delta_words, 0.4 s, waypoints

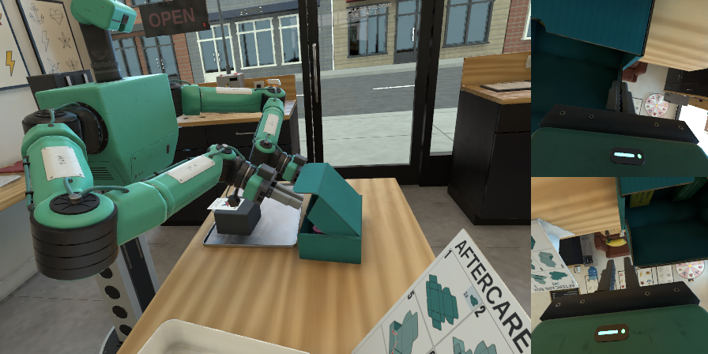R 38 344 665, 85 47 -22, 24 1 97, 16. L 136 401 886, 86 45 -23, 24 3 97, 2. Base. Camera 525, -4 38 92, 99 11 0

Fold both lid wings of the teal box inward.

R right 32 up 23 away 25 tipnear 3 ccw 29 tipleft 24 open 28 L right 0 tipaway 0 close 2 B500500500
